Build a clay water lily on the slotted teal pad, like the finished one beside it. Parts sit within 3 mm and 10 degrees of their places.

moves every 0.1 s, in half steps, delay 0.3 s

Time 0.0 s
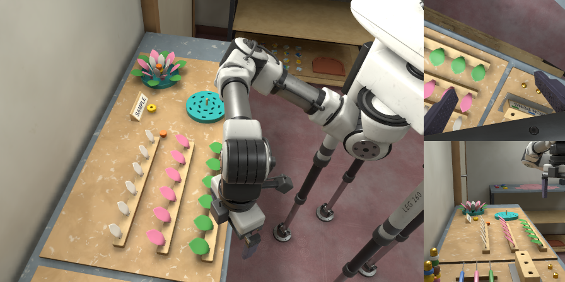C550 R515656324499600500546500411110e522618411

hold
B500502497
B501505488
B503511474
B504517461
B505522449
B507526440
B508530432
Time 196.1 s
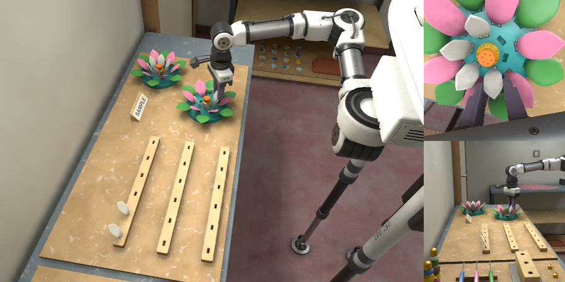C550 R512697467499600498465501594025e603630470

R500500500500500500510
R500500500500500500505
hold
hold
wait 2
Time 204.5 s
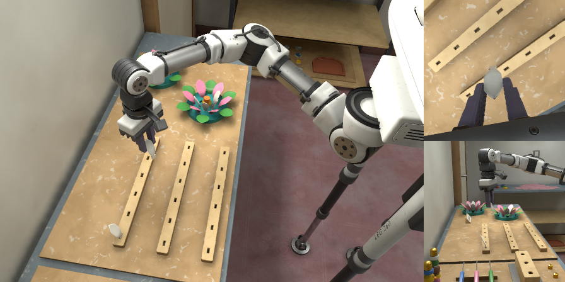C550 R464674393503600498442500419025e535629446

R560500617502552498500e595496547
R558500615502552498500e593496539
R558500615502552500500e588496531
R558500617504550500500e588494525
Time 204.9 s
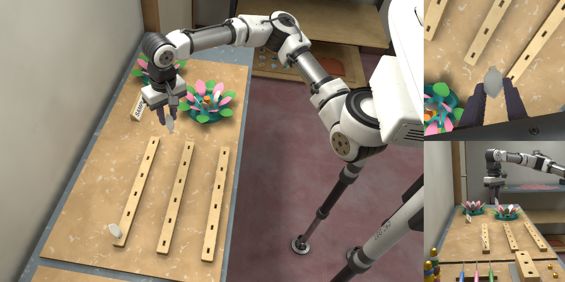C550 R476674417501600498416500445025e554627460

R560500617502548498500e582496519
R560500615502544498500e578500515
R558504615502540500500e570502511
R556510611502536500500
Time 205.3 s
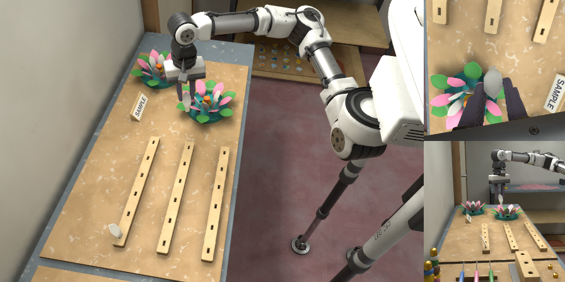C550 R488674441501600499402500479025e573626467

R547524593502526500500
R537536571502518498500
R519548538
R506552512e508518504
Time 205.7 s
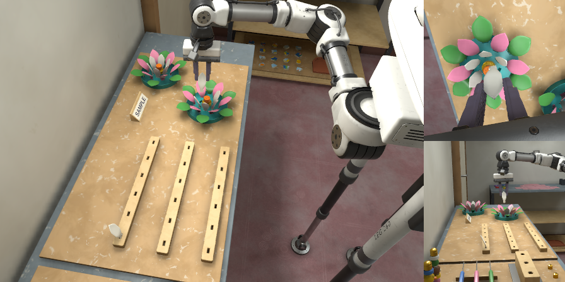C550 R500675465501600499400501508025e588627469

R500554496
R500548496
R500536498
R500522498
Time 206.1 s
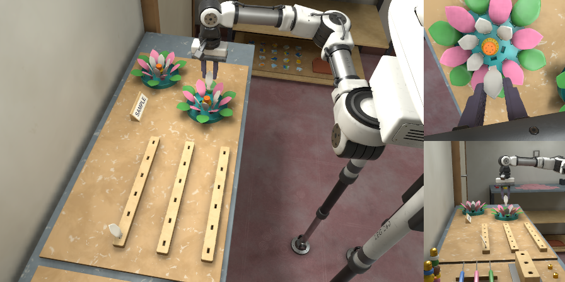C550 R504684475502600500401502516025e593632471

R500510500
hold
hold
hold
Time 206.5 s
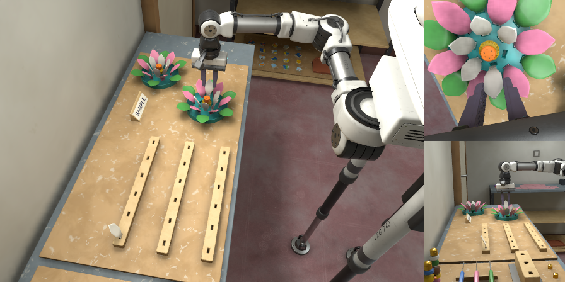C550 R505691474502600500401502516025e594635471

hold
R498502498
R498506498500500502500
R498510500
R500512502
R500512500
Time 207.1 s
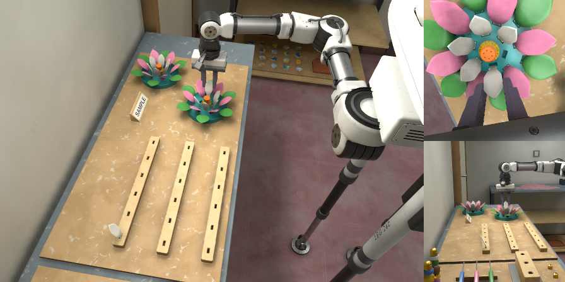C550 R504692474502600500401502516025e593636471

R500512498
R500510498
R500512500
R500514500
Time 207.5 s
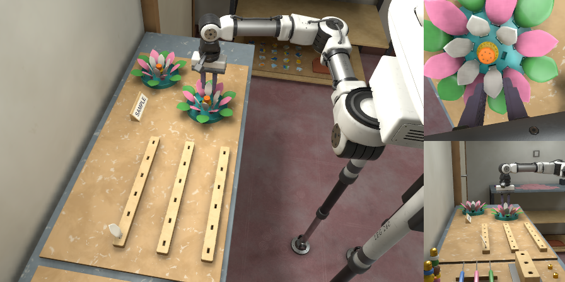C550 R504694474501600500401501516025e594637472

R500510500
hold
hold
hold
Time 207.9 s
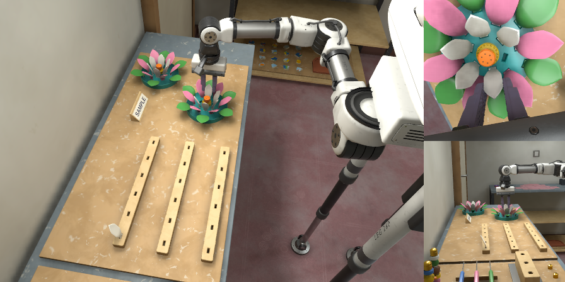C550 R504696474501600500401501516025e594638472

R500500500500500500510
R500500500500500500505
hold
hold
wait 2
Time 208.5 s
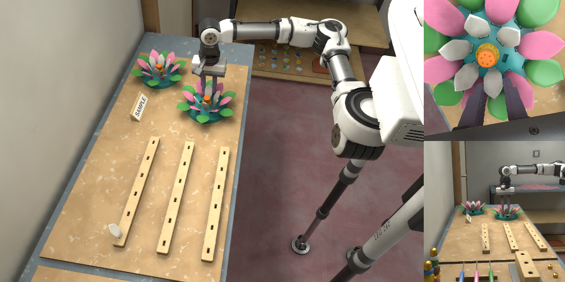C550 R504697474501600500401501516025e594639472

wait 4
R500488500
R500476500e498482498
R500466500e498474496
R498460496
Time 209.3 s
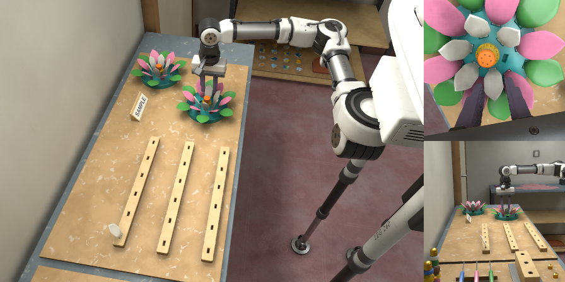C550 R504697474501600500401501516030e594639472

R486458470498492500500
R471456442498484500512
R459470411500474500500
R450484393500470500500e442486493
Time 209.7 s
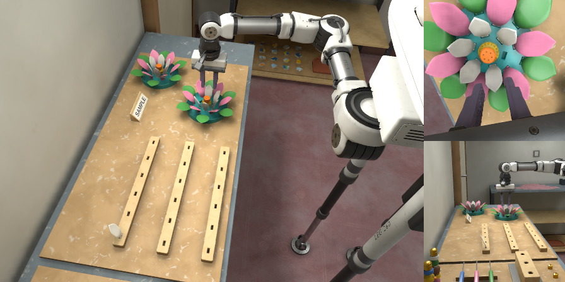C550 R504691474501600500401501516030e594635471

R446496385498466500500e432492491
R446498385498462500500e424496487
R446500385498460500500e420500483
R444500383498458500500e414500477
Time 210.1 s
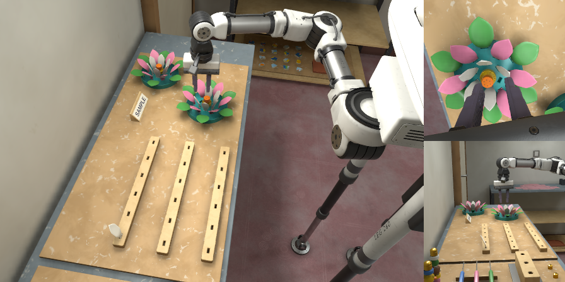C550 R497684457501600500400501500031e585632470

R444500383498456500500e410502471
R446500385498454500500e407504465
R446500385498454500500e407506459
R446500385496454500500e407502451
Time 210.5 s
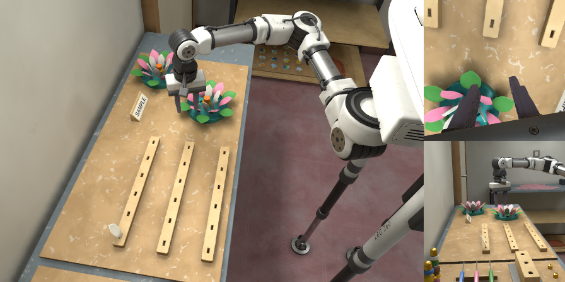C550 R486684434501600499404501473042e569631467

R446502383496454500500
R446500385498454500500
R446500385498454500500e411504429
R444500385498454500500e415500421
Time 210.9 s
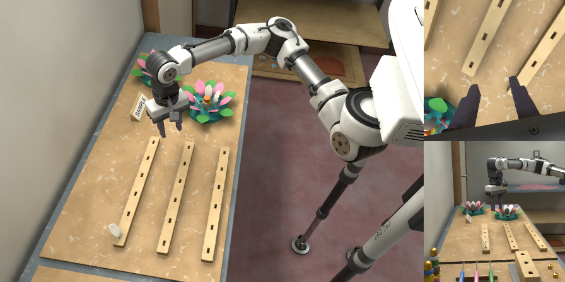C550 R475684409502600498418501443042e549632458

R444500385498456500500
R446500385498458500500
R446500385498460500500e429508401
R446500385500462500500e434500391
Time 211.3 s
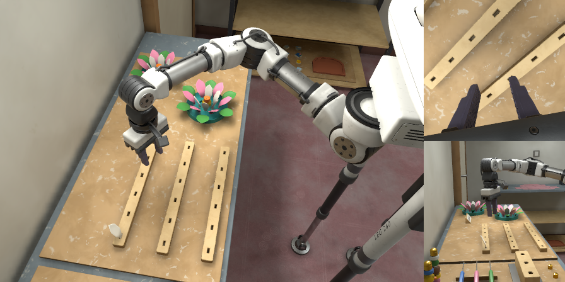C550 R464684386504600498441501419042e531633443

R446502385500466500500e442504387
R448510391498470500500e450510387
R457524407498478500500
R467534430500486502500
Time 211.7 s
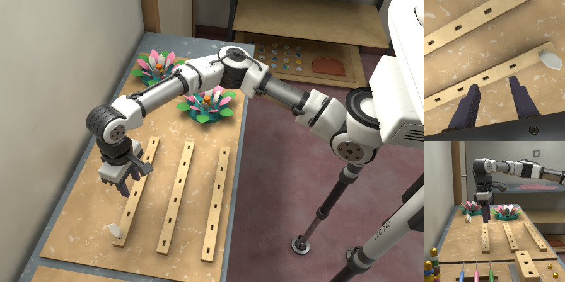C550 R453684362505600499466500406042e516634423

R479528462500494502500
R492516486
hold
hold
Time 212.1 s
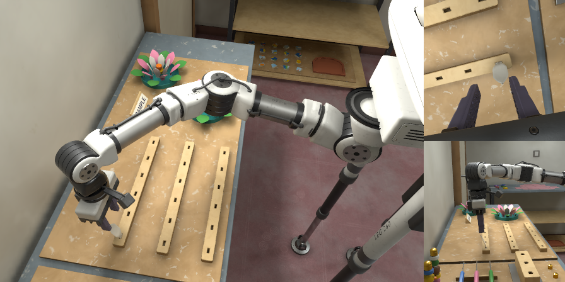C550 R444688342506600499483500402042e508638402

hold
R502514504
R504528506
R502534504
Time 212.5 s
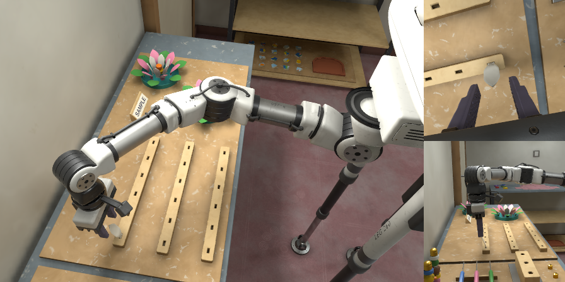C550 R443691340506600499483500401042e507639400

R502528502
R502518500
R500512500
R500506500
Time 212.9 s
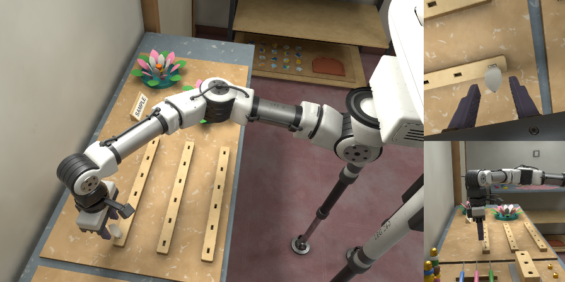C550 R443695341506600499483500401042e507641402

hold
hold
R500500500500500500481
hold
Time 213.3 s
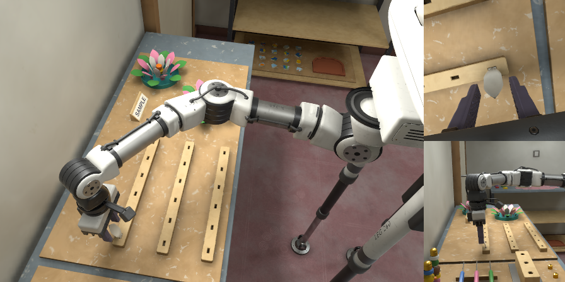C550 R444698341506600499483500401042e507643402

hold
hold
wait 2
R500500500500500500496
hold
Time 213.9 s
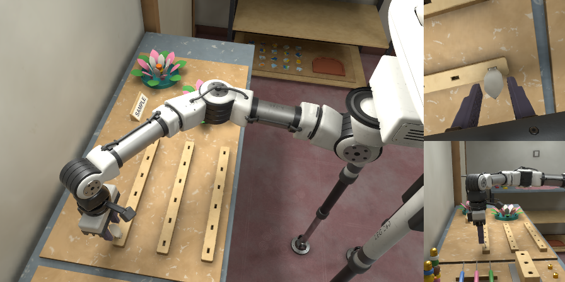C550 R444698341506600499483500401029e507643402

hold
R498488500
R498474500e504480500
R498454500
R500438500
R500422500
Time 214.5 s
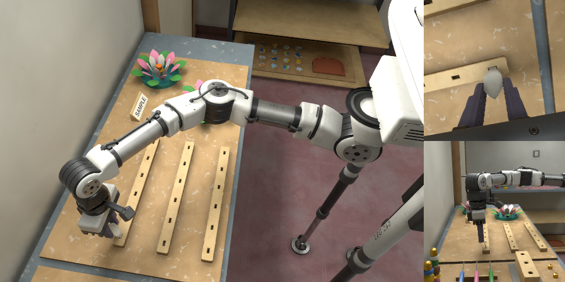C550 R443696341506600499483500401025e507643402

R500420500
R500446500
hold
R500500500
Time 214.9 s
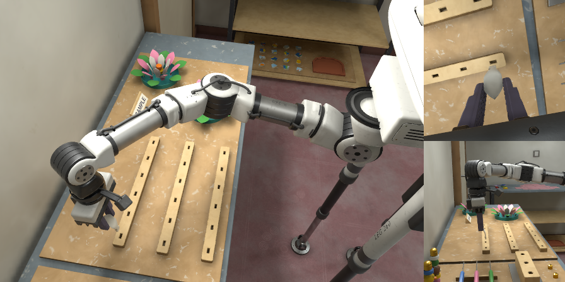C550 R443683341505600499483500401025e508636401

Re502492500
hold
hold
R506486518
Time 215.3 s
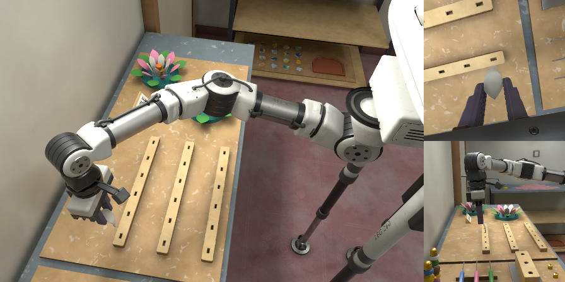C550 R443679341506600499483500401025e508634400

R515476538500502500500
R527474570500506502500
R537484591500510500500e535486596
R542492609500512500500
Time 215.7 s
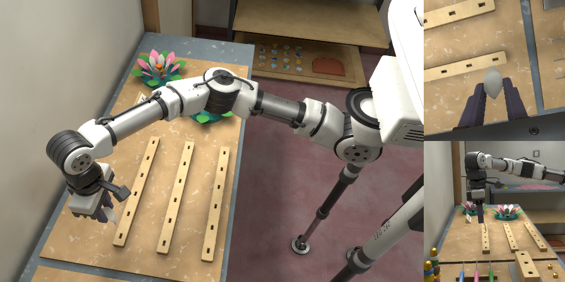C550 R444677343505600499483500401025e509632401

R546496615500514500500
R546500617502514500500e559498603
R546500617502514500500e565494595
R546500617502516500500e569498589
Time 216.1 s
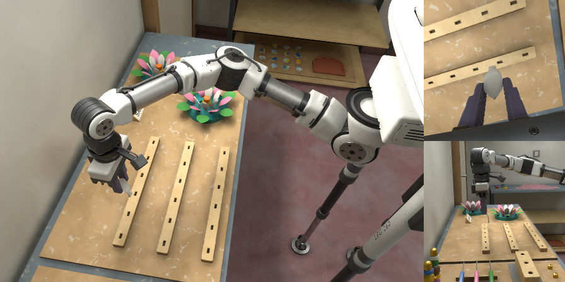C550 R452674362504600499476500403025e515630419

R548500617500516500500e571504583
R546500617500516500500e577500577
R546500617502516500500
R546500617502516502500
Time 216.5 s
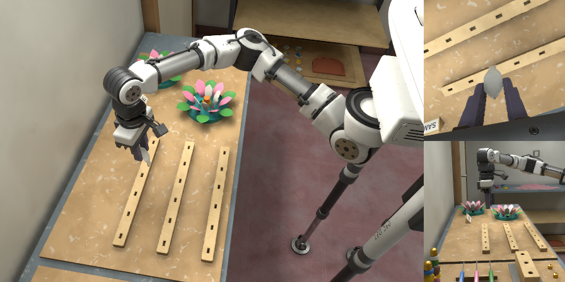C550 R461674387503600499466500406025e528629439

R546502617502516502500e581504557
R546500617502518500500e581500549
R546500615502518500500e581500543
R546500615502516500500e577504537
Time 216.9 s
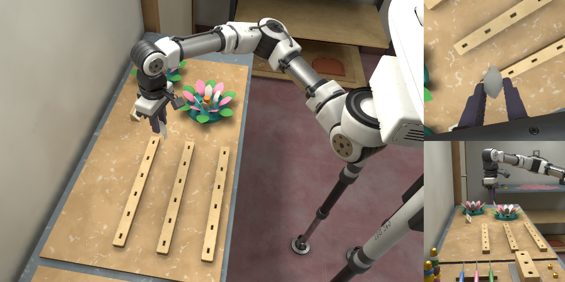C550 R470674411501600499456500410025e544630454

R546500617502514500500e576506533
R546500617502514500500e572506527
R546500615502514502500e570506523
R546504613502512502500e566510519
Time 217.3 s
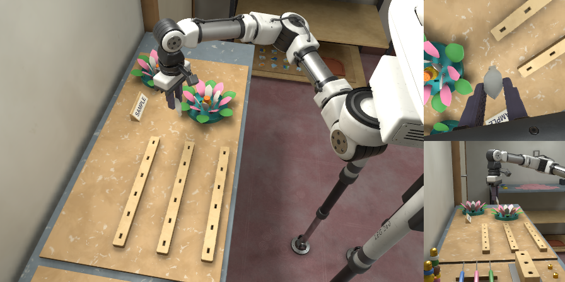C550 R480674435501600500445501416025e561631463

R544510609502510500500e560512515
R537524593500508500500e544514511
R527536572500506500500
R517548540
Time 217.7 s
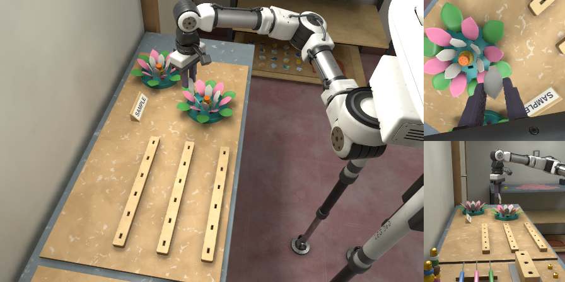C550 R489674458500600501438501422025e575632469

R508552512
R504554498
R502548496e504516502
R500536498e504514502
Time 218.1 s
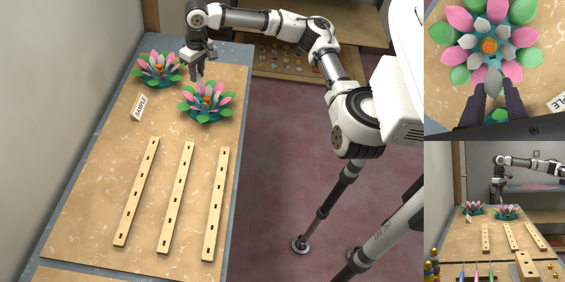C550 R494682471500600501435501424025e583636471

R500522500e502510502
hold
R500504500
hold
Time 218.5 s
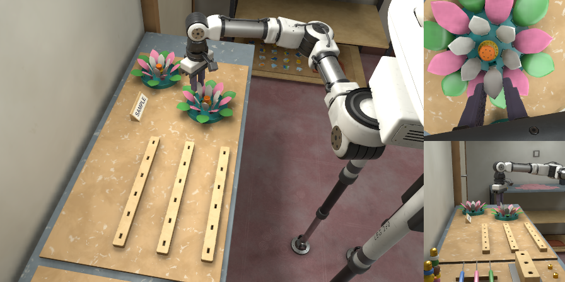C550 R494691471500600502435501424025e584641471

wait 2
R500502500
R502506498
R502510498
R500512500
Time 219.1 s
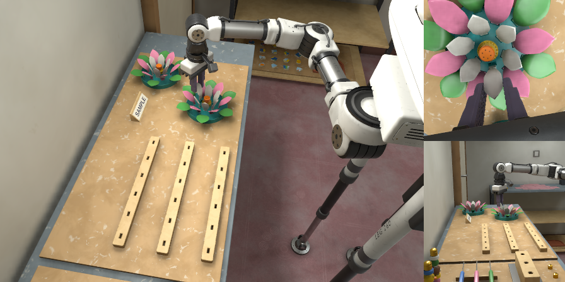C550 R494692471500600501435501424025e584642472

R500512500
R500512500
R502512500
R500512498
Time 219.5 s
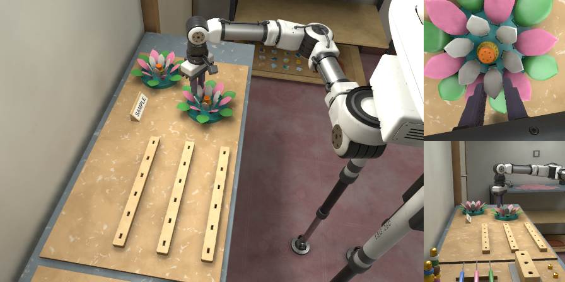C550 R494694471500600501435501424025e584643472

R500510498
R500508498
R500506500
hold
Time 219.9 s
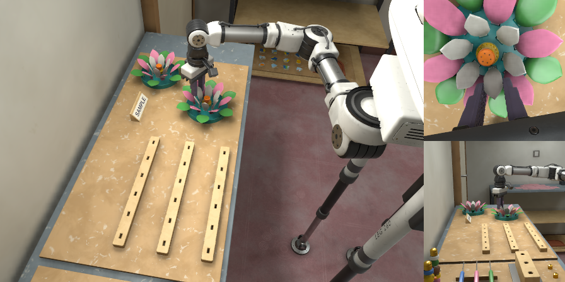C550 R494696470500600502435501424025e584644472

R500500500
hold
R500500500500500500510
R500500500500500500505
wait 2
R500498500
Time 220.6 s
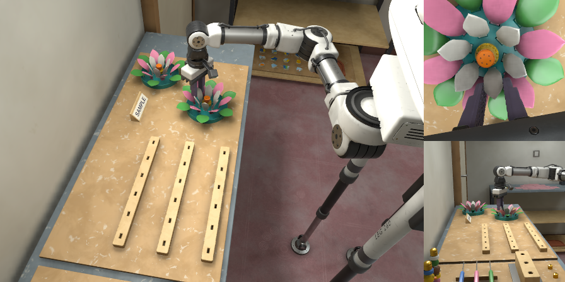C550 R494697470500600502435501424025e584645472

R500488500
R500476500
R500464500
R500454500500500500540e496470496
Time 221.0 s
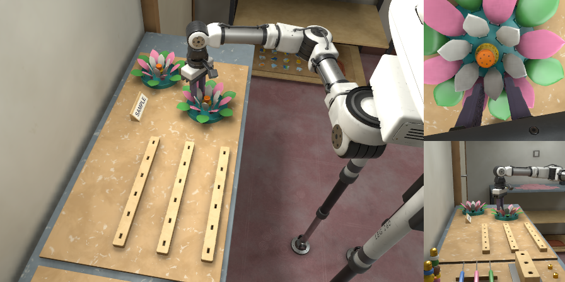C550 R494697470500600502435501424030e584645472

R502436498500500500540
R510418492500500500540
R532418474498500500540
R551434455498500500540e544462497
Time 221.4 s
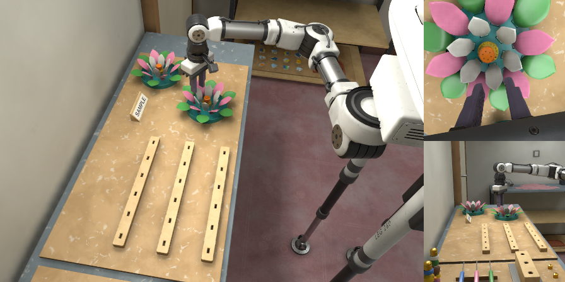C550 R495690470500600502435501424030e584641472

R561462449498500500540e562454495
R561484449498502500540e562458493
R549500459498502498540e546478495
R534502472498500498500e530494498
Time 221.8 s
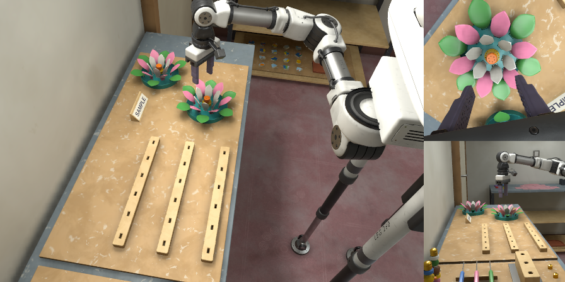C550 R500675465500600501435501424066e589634471

R516502486
hold
hold
hold
